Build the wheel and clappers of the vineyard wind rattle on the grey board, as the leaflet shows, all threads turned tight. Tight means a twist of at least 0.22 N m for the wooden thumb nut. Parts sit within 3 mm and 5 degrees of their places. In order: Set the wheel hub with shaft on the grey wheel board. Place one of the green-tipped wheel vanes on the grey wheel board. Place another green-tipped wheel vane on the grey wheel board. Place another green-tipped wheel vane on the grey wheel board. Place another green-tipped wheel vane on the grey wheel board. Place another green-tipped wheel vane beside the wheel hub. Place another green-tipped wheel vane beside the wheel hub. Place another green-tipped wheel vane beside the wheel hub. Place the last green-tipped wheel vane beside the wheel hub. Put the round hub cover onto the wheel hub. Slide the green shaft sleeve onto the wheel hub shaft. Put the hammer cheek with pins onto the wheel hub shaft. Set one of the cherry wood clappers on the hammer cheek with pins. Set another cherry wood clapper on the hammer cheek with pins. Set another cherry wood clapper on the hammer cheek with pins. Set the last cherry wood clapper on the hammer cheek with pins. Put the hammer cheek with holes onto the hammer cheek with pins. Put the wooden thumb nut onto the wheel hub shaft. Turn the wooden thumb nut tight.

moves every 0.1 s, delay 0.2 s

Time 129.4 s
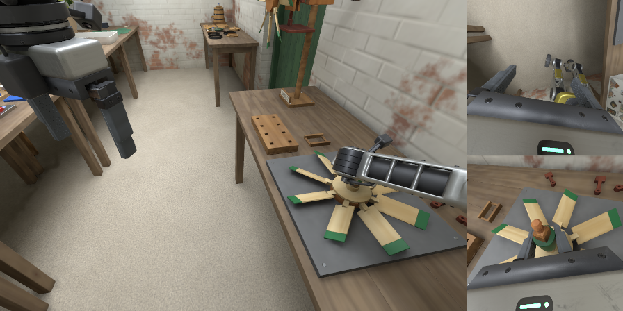C539 R595605368560561552566500424035e590542279 L450540314500600500594500466110e388490278

hold
R500502500
hold
hold
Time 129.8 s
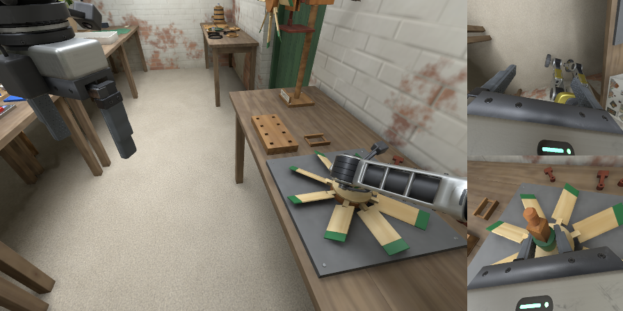C539 R595609368559561552566500425035e589544279 L450540314500600500594500466110e388490278

hold
R500500499500500501511
hold
R500499500500500500500
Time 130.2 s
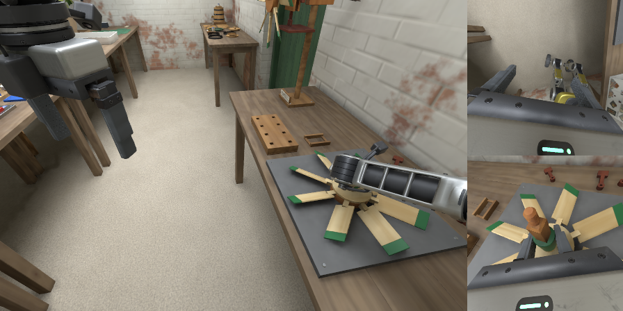C539 R595609368560561552566500425037e588544280 L450540314500600500594500466110e388490278

R500499501
hold
hold
R497497497
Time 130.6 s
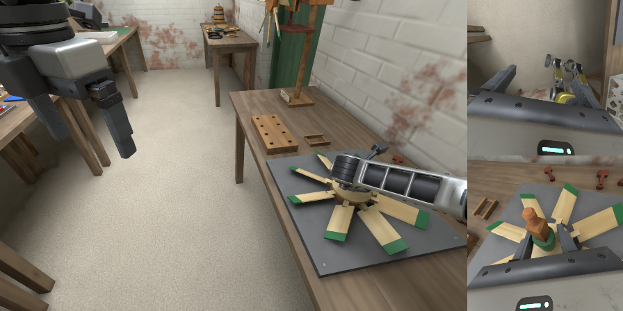C539 R595609368559562552566500425046e589544279 L450539314500600500594500466110e388490278

R491492493
R488487490
R487486488
R489485488
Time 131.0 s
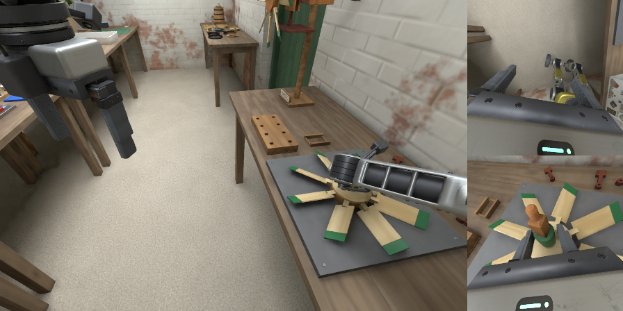C539 R592607366559562552566500425046e590543279 L450539314500600500594500466110e388490278

R492485489
R494483484
R493481475
R494481470e517484489
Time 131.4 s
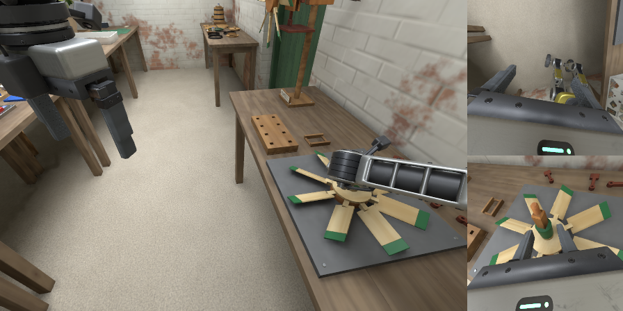C539 R588601361559561552566500425046e593539278 L450539314500600500594500466110e388490278

R495484470
R496489474
R497493480
R498496488
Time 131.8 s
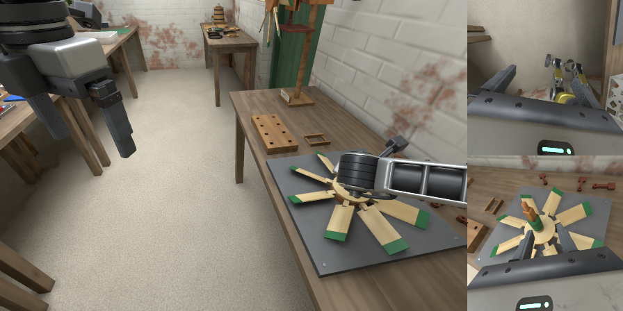C539 R585592347559562552566500425046e601532273 L450539314500600500594500466110e388490278

R500498495
hold
hold
hold
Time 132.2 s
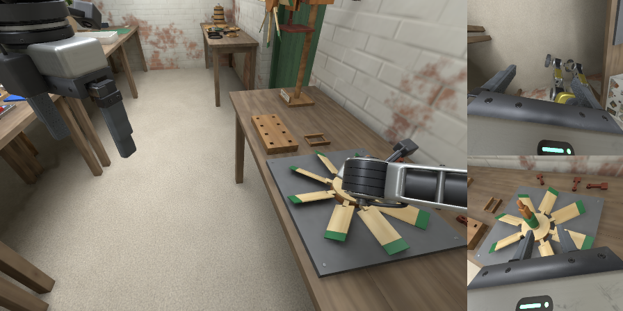C539 R585590343559562552566500425046e603531270 L450539314500600500594500466110e388490278

B500500495
B501500482
B502500464
B503500450
L502500501 B504500442
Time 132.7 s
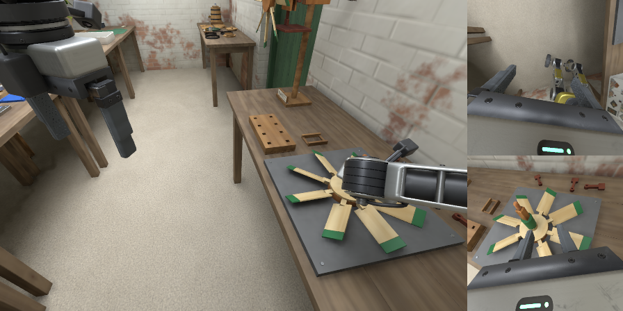C539 R585590343559562552566500425046e604531270 L450539314500600500594500466110e388490278

R501500499 B504500443
L500500500 B503500451
R500500500 B502500465
B501500483
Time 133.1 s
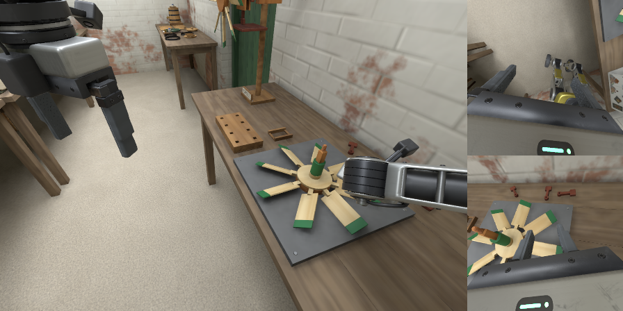C539 R585590343559562552566500425046e603531270 L450539315500600500594500466110e388489278

R498500501 L498500499
hold
hold
hold
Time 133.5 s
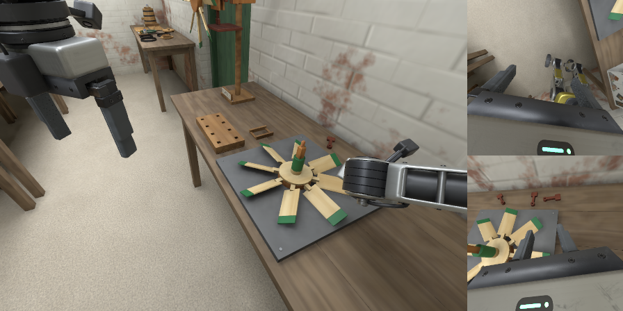C539 R585590343559562552566500425046e603531270 L450539314500600500594500466110e388490278

R506499493499501504500
R512499485498502508500
R519502477497504512500
R525507472497507516504
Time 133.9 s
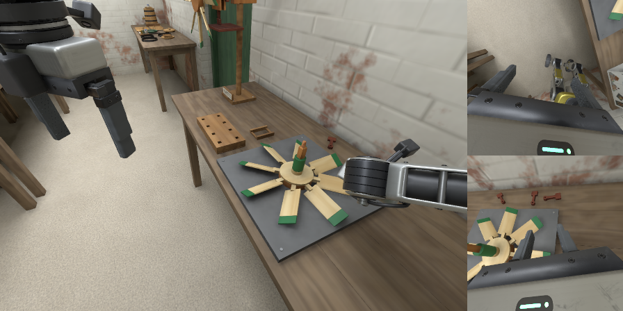C539 R586590342558563551565501424046e605531269 L450539314500600500594500466110e388490278

R532512468496510518500
R537515464496511519500e526499454
R540516463496512517500
R541516462496513515500
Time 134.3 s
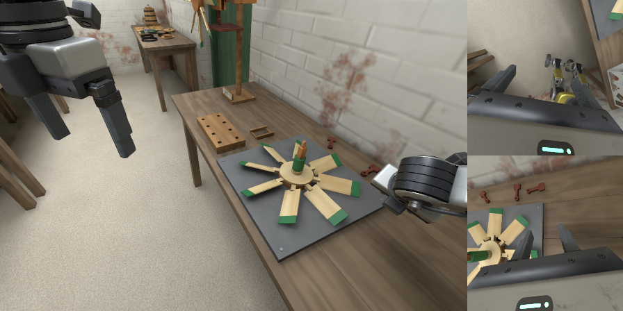C539 R596593330547578542556511418050e616531254 L450539314500600500594500466110e388490278

R542516462496514512500
R543516462496514510500
R543515462497513507500
R543515461497513505500
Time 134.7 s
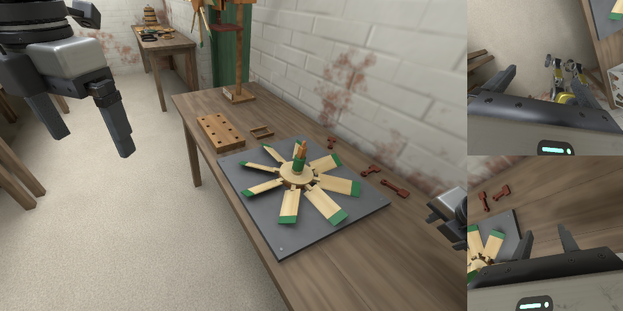C539 R614600313534589530535517408050e624532233 L450539314500600500594500466110e388490278

R542514461497513504500
R542513460497512502500
R542512459496511501500
R542511458496511500500
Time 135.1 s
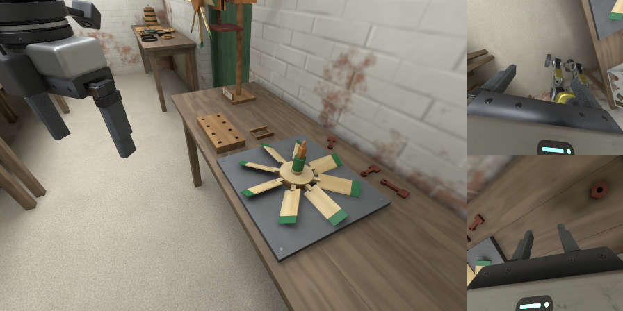C539 R633607295531593519514516402050e626532217 L450539314500600500594500466110e388490278

R542510458497510499500
R541509457497509498500
R541507456496509497500
R540506456496509496500
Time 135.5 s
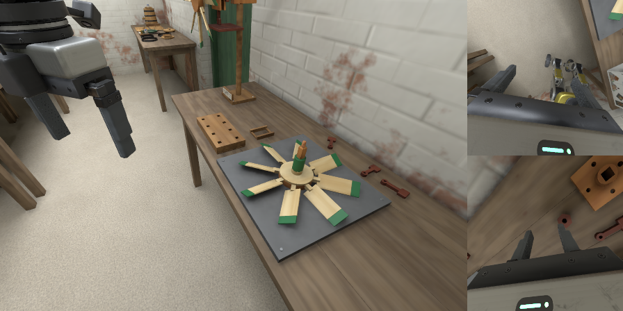C539 R652612277532594509497511401050e625532206 L450539314500600500594500466110e388490278

R540505455497508496500
R540504455497507495500
R540502454496506494500
R539500455496506494500
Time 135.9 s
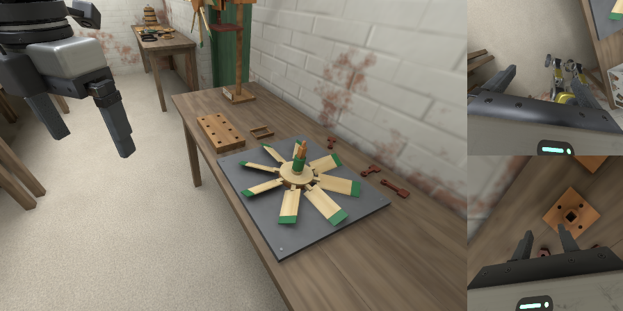C539 R668614259537593500486506401050e624531198 L450539314500600500594500466110e388490278

R538500456496505494500
R536499459497504494500
R531499465497503495500
R524500472497502496500
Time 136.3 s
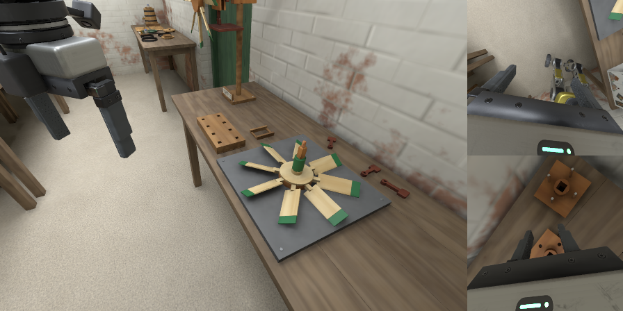C539 R688615237545589491476502403050e622530194 L450539314500600500594500466110e388490278

R517502481499502497500
R511503488499501498500
R505502494
R501500499500500499500
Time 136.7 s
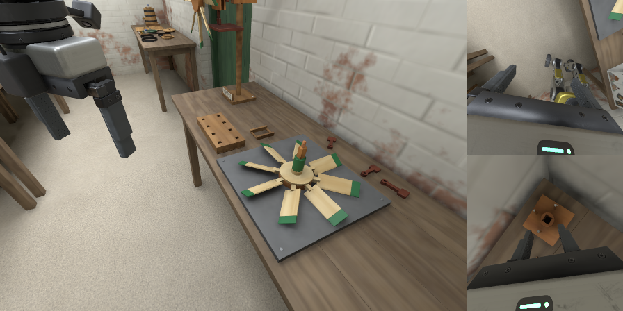C539 R698615224550586486473500404050e622531194 L450539314500600500594500466110e388490278

hold
hold
hold
R504508499
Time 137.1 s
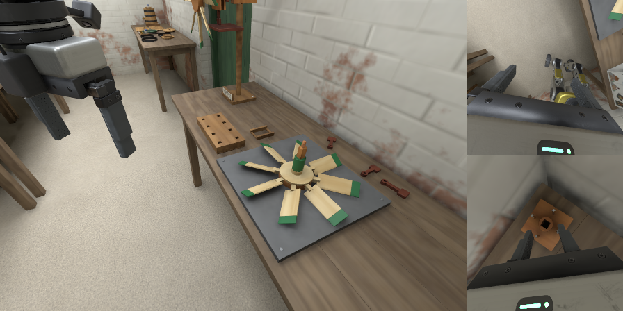C539 R700616222551585485472500404050e623531194 L450539314500600500594500466110e388490278

R508516497
R510519497
R510518498
R509515498
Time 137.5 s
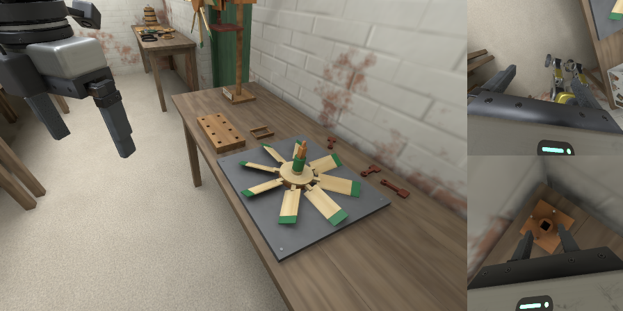C539 R702619221551585485472500404050e623533197 L450539314500600500594500466110e388490278

R507511498
R504506499
hold
hold
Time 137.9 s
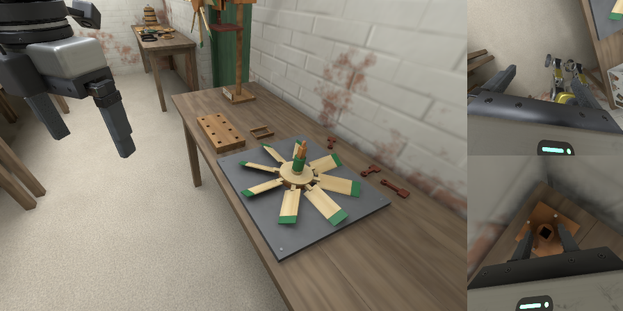C539 R706626220551585485472500404050e624537204 L450539314500600500594500466110e388490278

R499500500500500500460
R500500500500500500460
R500500500500500500465
hold
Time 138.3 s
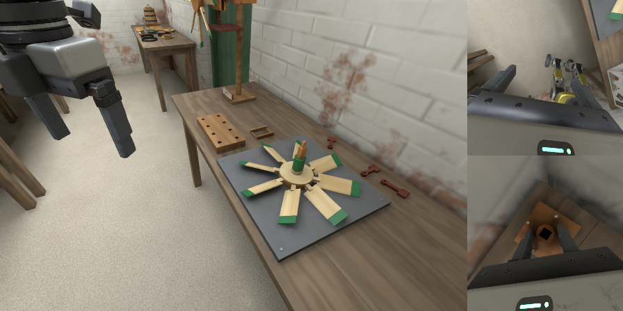C539 R706626220551585485472500404047e624538204 L450539314500600500594500466110e388490278

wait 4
R500490500
R499482501
R495483505
R488488512500499500500
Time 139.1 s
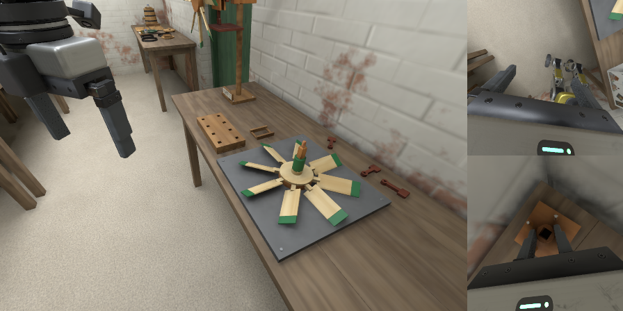C539 R706625220551585485472500404035e624537203 L450539314500600500594500466110e388490278

R481490520500499501500
R474489527500499501500
R467488534500497501500
R463486540500496501500
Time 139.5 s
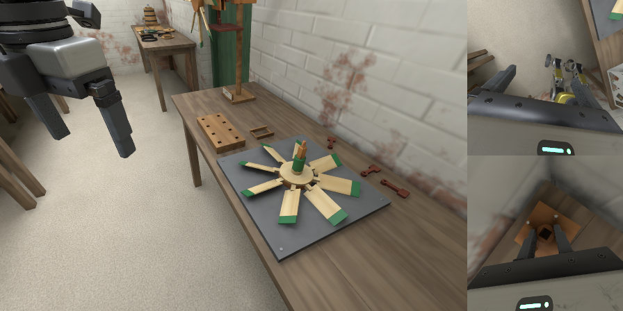C539 R701619226551585486473500404035e623533198 L450539314500600500594500466110e388490278

R461486542500496501500
R460487543500496502500
R459487543500495502500
R459487543499494502500
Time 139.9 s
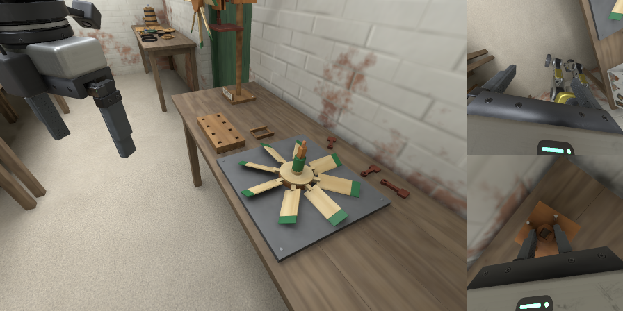C539 R687613240551585488477500403035e623531196 L450539314500600500594500466110e388490278

R459488543499494502500
R460488543500493502500
R460488543500492503500e505501525
R459488543500492503500
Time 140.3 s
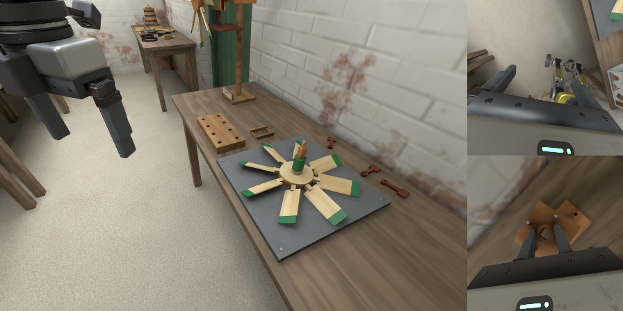C539 R667607262549587492486498401035e624532201 L450539314500600500594500466110e388490278

R459487544500491502500
R459488543500491502500
R459488544500490502500
R459488544500490502500
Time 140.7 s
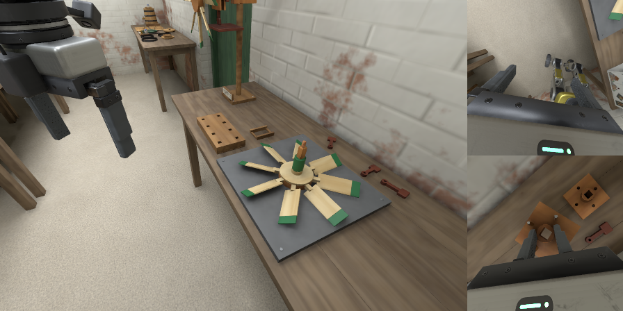C539 R649601281547588498499498400035e626533213 L450539314500600500594500466110e388490278

R459488544500489502500
R459489544500488502500e493498539
R459489544500488502500
R459488544501487502500
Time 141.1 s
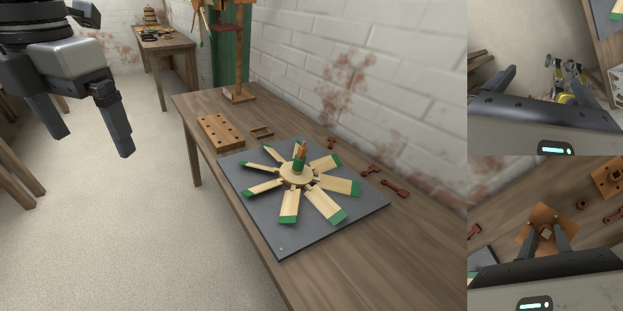C539 R633597298544590504513498401035e625534229 L450539314500600500594500466110e388490278

R459488543501486501500
R459488544501486501500
R458489544501485501500
R458489544502485501500
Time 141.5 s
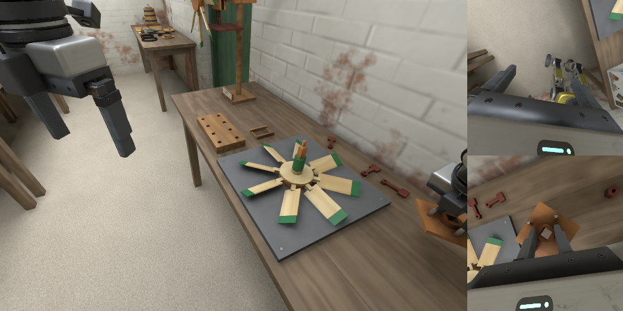C539 R612591320540591513534499406035e619533247 L450539314500600500594500466110e388490278

R459489544502484500500e475493535
R459489544502483500500
R458489544502483500500
R458490544503483499500
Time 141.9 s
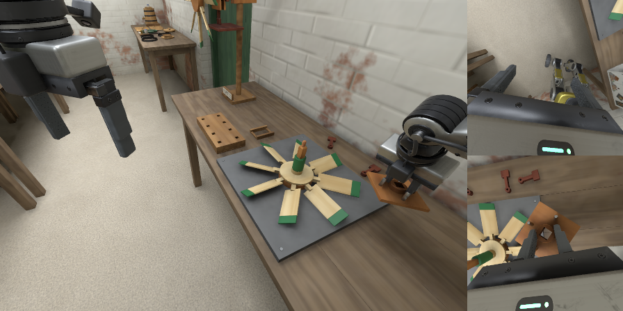C539 R594586340535591524555501417035e609532264 L450539314500600500594500466110e388490278

R459490544503482498500
R459490544503482498500
R460491543504482497500
R462493541504482497500
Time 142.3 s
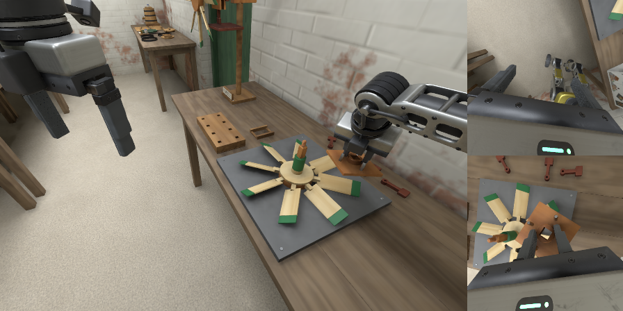C539 R577582358529590533573502432035e594530278 L450538314500600500594500466110e388489278

R468495535504484497500
R474498528504488497500
R483501519503492498500
R490503512502494499500
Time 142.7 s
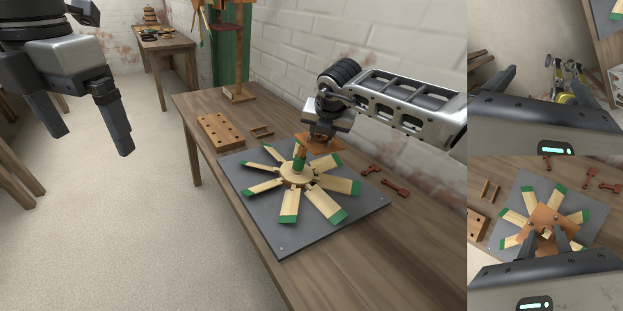C539 R560578376522587544589501454035e577530287 L450539314500600500594500466110e388489278

R496503506
hold
hold
hold
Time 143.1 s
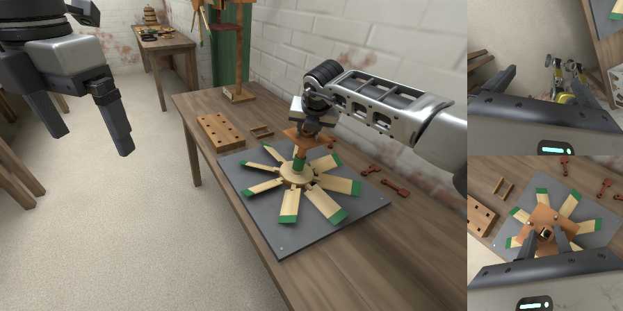C539 R553579384518585550594500466035e569531289 L450539314500600500594500466110e388489278

hold
R500506500500499500500
R499512499
R499515499500499499500
R499514500
